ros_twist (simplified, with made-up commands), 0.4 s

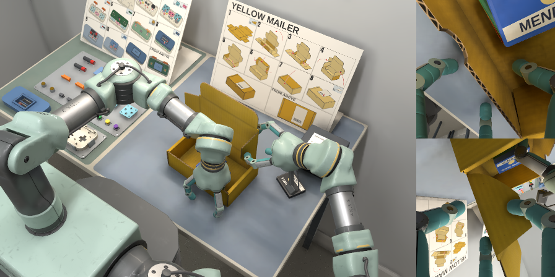R 524 -142 146, 20 80 -57, -47 58 66, 61, tips 0 -38 147, 34 19 147, -33 19 147. L 386 -84 20, -7 0 -100, 99 -9 -7, 77, tips 0 46 146, 41 -23 147, -41 -23 147. Base. Camera -108 -425 1015, 52 36 -78, 57 -82 0

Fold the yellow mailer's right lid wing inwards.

right_twist: {linear: {x: 0.026, y: 0.080, z: 0.014}, angular: {x: 0.00, y: 0.10, z: 0.17}}
right_gripper: {position: 0.061}
right_thumb: {thumb_x: 0.000, thumb_y: 0.000, thumb_z: 0.000}
right_index: {index_x: -0.003, index_y: 0.000, index_z: -0.001}
right_middle: {middle_x: 0.000, middle_y: 0.000, middle_z: 0.000}
left_twist: {linear: {x: 0.000, y: 0.000, z: 0.000}, angular: {x: 0.00, y: 0.00, z: 0.00}}
left_gripper: {position: 0.082}
left_thumb: {thumb_x: 0.000, thumb_y: 0.000, thumb_z: 0.000}
left_index: {index_x: 0.000, index_y: 0.000, index_z: 0.000}
left_middle: {middle_x: 0.000, middle_y: 0.000, middle_z: 0.000}
cmd_vel: {linear: {x: 0.000, y: 0.000}, angular: {z: 0.000}}
